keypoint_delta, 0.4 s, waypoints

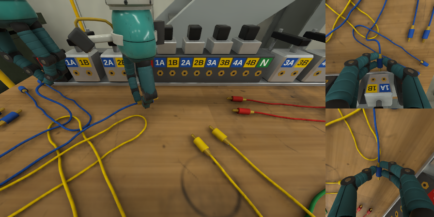R -41 155 200, 0 100 -1, -43 1 90, 6, tips 0 -15 145, 12 8 145, -12 10 146. L -247 118 229, 0 100 -1, -99 0 11, 6, tips 0 13 144, 12 -9 146, -12 -11 146. Base. Head 0 43. Camera 203, 0 68 73, 100 0 0

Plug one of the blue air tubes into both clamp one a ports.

R502479500499500506501500493t500528485i500481490m500479489 L496506503506500499494500500t500473485i500520489m500521489 B500500500 E500500
